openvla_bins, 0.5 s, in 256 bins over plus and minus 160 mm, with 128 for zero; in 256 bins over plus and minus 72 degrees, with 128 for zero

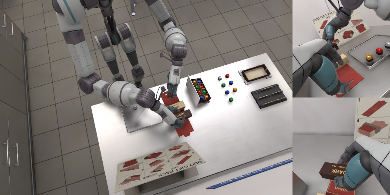R 195 110 1179, 65 9 75, 35 85 -40, 37, tips 22 28 153, 30 86 154, 6 86 154. L 145 -41 1282, -14 68 72, -3 -73 68, 57, tips 21 -19 153, 30 -97 155, 6 -96 155. Camera 1218, -6 -40 -91

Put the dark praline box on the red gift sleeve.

131 141 159 129 128 127 49 128 128 128 128 128 128 128 128 128 128 128 128 128 128 128 122 128 128 128 128 128 128 128 128 128
